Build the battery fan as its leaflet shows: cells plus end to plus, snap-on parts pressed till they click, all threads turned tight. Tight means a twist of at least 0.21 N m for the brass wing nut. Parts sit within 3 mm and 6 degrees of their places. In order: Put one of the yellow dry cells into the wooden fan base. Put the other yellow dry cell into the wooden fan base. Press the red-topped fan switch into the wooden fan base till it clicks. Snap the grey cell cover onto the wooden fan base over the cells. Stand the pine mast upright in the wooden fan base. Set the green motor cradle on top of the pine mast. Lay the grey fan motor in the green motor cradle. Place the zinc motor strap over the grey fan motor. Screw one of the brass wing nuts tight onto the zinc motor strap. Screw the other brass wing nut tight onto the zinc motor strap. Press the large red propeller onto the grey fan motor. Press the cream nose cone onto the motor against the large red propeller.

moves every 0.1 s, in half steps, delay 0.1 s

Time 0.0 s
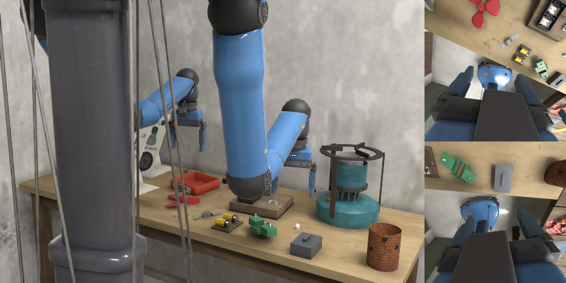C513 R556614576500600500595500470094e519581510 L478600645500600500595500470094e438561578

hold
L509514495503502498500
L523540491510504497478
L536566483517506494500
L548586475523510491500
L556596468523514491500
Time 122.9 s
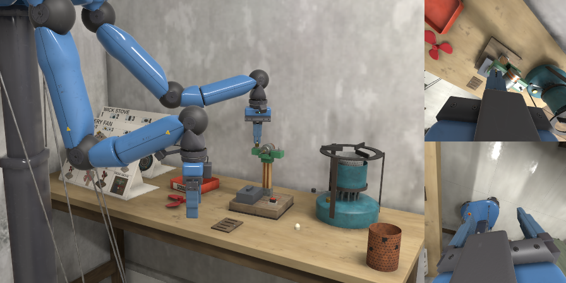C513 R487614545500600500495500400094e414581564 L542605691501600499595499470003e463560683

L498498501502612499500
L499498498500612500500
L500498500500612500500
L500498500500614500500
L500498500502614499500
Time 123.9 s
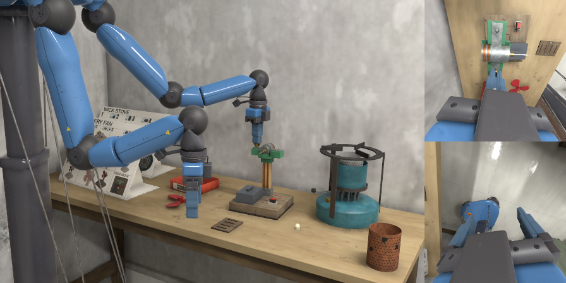C513 R487614545500600500495500400094e414581564 L542606691501600500422500438003e463560683

L500498500502612499500
L499498498500612500500
L498498501500612500500
L498498501500612500500
L498498501500612500500
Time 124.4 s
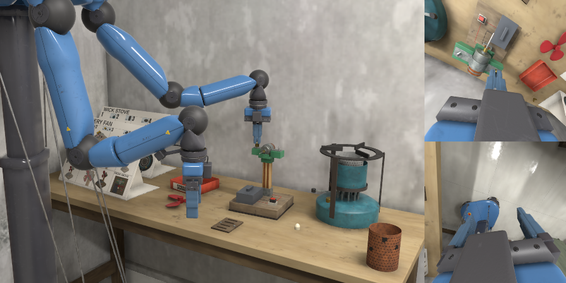C513 R487614545500600500495500400094e413581564 L542605691501600500408501540003e463560682

L499498498500614500500
L499498498500606500500
L498498499500564500500
hold
hold
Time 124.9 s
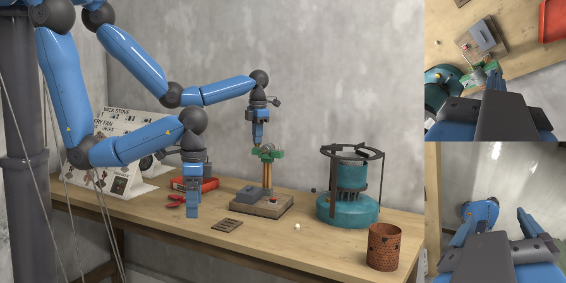C513 R487614545500600500495500400094e413581564 L542605691501600500468500595003e463560682

L500500500
hold
L498498501498502501522
hold
L500500500500500500500
hold
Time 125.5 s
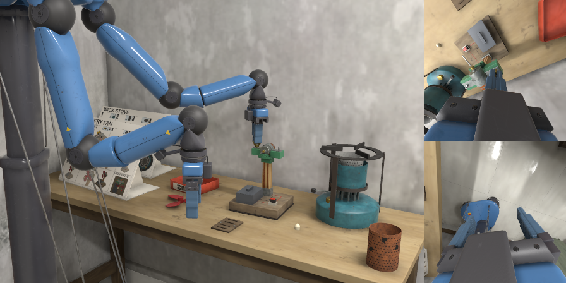C513 R487614545500600500495500400094e413581564 L542606691501600500468501595018e463560683

hold
hold
L500498500
L500490500500490500500
L498482501500478500500
L498484501500446500500
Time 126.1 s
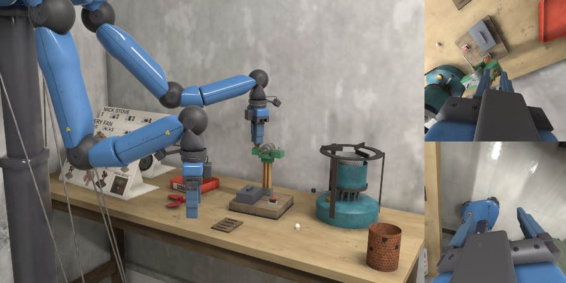C513 R487614545500600500495500400094e413581564 L542604691501600500463501593025e463559683

L500492500500408500500
L500498500498390501500
L500500500498386501500
L500500500500386500500
L500500500500386500500
